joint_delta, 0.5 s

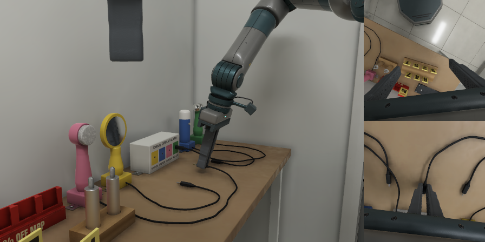R joints 8 105 -54 128 -130 43 -93, 340 -583 31, 21 -14 -97, 56 83 0, 10. L joints 112 15 -94 102 -69 88 -94, 522 -18 335, 0 0 -100, 0 100 0, 128. Torso joints 773. Base. Camera 511 308 325, -12 -98 -19, -99 12 0

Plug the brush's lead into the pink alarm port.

R473503588372693481302490
